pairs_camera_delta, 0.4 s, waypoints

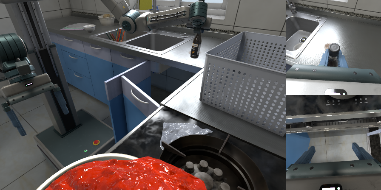R -278 71 496, 33 91 23, -65 40 -65, 110. L 304 -349 933, 33 1 94, 91 24 -33, 22. Camera 1222, -4 -83 -56

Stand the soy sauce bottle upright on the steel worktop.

R: position x=+0 y=+0 z=+0 | L: position x=+58 y=-47 z=+61 rotation rx=+1.4 ry=-7.9 rz=-9.2 grip=-22
